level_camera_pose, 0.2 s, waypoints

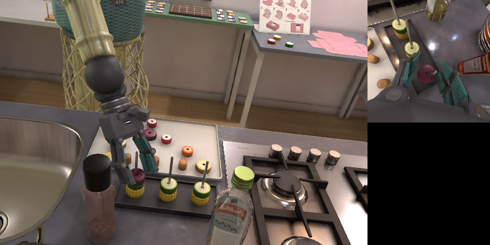R -49 511 531, 39 82 -42, -73 0 -69, 54. Base. Camera 592, 6 56 82, 99 -11 0
R488628383539582458427500431054 B500500500

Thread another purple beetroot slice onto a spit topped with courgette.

R487627383
